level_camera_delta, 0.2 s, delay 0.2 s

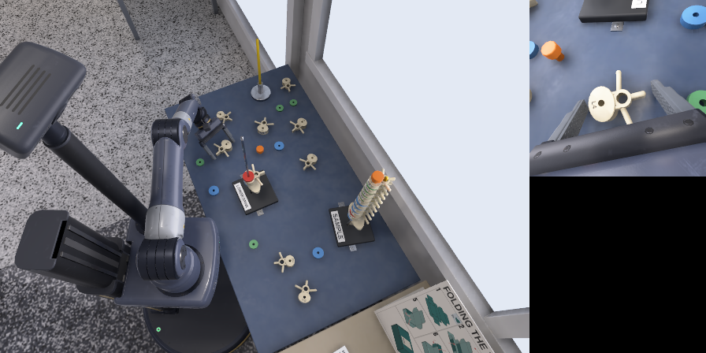R -215 1268 725, 49 74 -46, -68 0 -73, 99. Base. Camera 1287, -3 91 42, 100 3 0

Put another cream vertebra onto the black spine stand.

R500500500501500500457 B500500500
